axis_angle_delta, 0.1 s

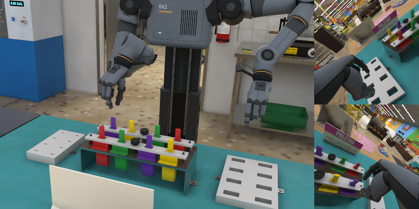R 516 -144 214, 2 -2 -100, 90 -43 2, 13, tips 17 26 123, 25 67 125, 6 44 74, -13 40 66. L 463 338 197, 1 0 -100, -100 8 -1, 26, tips 17 -17 123, 26 -76 125, 6 -43 74, -13 -40 67. Base. Camera 1538 260 622, -91 -22 -35, -25 97 4

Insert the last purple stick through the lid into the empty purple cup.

right position: -3.1 -1.4 2.5; rotation: 0.00 0.00 1.00 8.5; gripper: 3.3; thumb: 0.0 -1.5 0.0; index: 0.1 1.5 0.0; middle: 0.0 0.0 -0.1; ring: 0.0 0.0 0.0
left position: 0.0 -0.1 0.0; gripper: 2.7; thumb: 0.0 0.0 0.0; index: -0.1 0.0 0.0; middle: 0.0 0.0 -0.1; ring: 0.0 0.0 0.0
